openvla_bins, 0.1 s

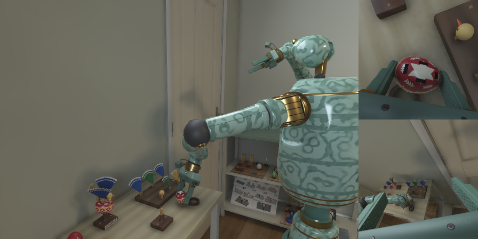R 388 -275 1292, -91 42 4, 10 13 99, 110. L 13 336 1056, -34 94 -10, -44 -6 90, 70. Base. Camera 585, -1 -98 -22

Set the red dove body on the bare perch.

128 128 128 128 128 128 255 127 121 126 129 129 128 139 128 128 128
